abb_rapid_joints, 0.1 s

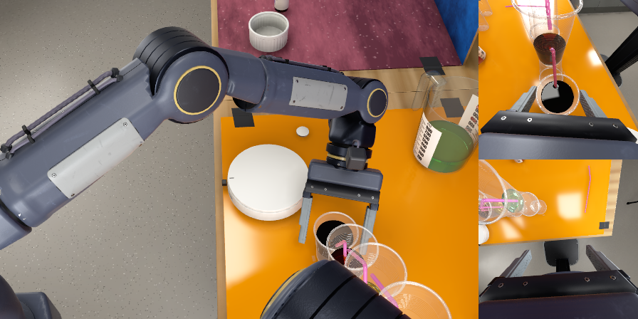R joints -32 34 6 81 -20 79 44, 446 8 1074, 0 0 -100, 0 -100 0, 110. L joints 27 67 -3 45 18 90 44, 548 325 822, -19 -68 -71, -96 27 0, 84. Torso joints 510. Camera 395 -80 1575, 1 61 -79, 100 -4 -2
T_ROB_R: MoveAbsJ [-31.7,34.0,6.4,80.7,-19.8,78.8,43.6], vmax, fine, tool0;
T_ROB_R: g_MoveTo 110.0;
T_ROB_L: MoveAbsJ [27.2,66.6,-3.3,45.2,17.9,90.2,43.9], vmax, fine, tool0;
T_ROB_L: g_MoveTo 84.0;
Set_torso [510.3];

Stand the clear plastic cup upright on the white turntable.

T_ROB_L: MoveAbsJ [27.4,67.6,-3.4,45.9,17.9,88.4,43.2], vmax, fine, tool0;
